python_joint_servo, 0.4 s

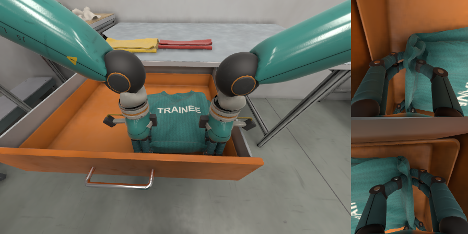R joints 76 40 -100 100 70 -59 -95, 357 -103 42, -6 1 -100, -100 3 6, 3, tips 0 -13 144, 12 8 147, -12 8 147. L joints 86 35 -110 97 -103 51 85, 362 87 44, -6 0 -100, 100 -2 -6, 4, tips 0 9 144, 12 -13 146, -12 -11 146. Torso joints 474. Base. Head 0 49. Camera 186 0 380, 66 0 -75, 0 -100 0
right.servo_j([1.333, 0.691, -1.741, 1.743, 1.221, -1.031, -1.659])
right.gripper.move(0.003)
right.move_thumb(0.000, -0.013, 0.144)
right.move_index(0.012, 0.008, 0.147)
right.move_middle(-0.012, 0.008, 0.147)
left.servo_j([1.493, 0.603, -1.924, 1.699, -1.804, 0.893, 1.488])
left.gripper.move(0.004)
left.move_thumb(0.000, 0.009, 0.144)
left.move_index(0.012, -0.013, 0.146)
left.move_middle(-0.012, -0.011, 0.146)
torso.move(0.474)
base.move(0.000, 0.000, 0.000)
head.move(0.000, 0.849)

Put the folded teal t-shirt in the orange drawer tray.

right.servo_j([1.347, 0.683, -1.752, 1.720, 1.284, -1.023, -1.697])
right.gripper.move(0.039)
right.move_thumb(0.000, -0.029, 0.145)
right.move_index(0.012, 0.027, 0.146)
right.move_middle(-0.012, 0.027, 0.147)
left.servo_j([1.489, 0.603, -1.914, 1.679, -1.745, 0.902, 1.434])
left.gripper.move(0.040)
left.move_thumb(0.000, 0.029, 0.145)
left.move_index(0.012, -0.028, 0.146)
left.move_middle(-0.012, -0.027, 0.146)
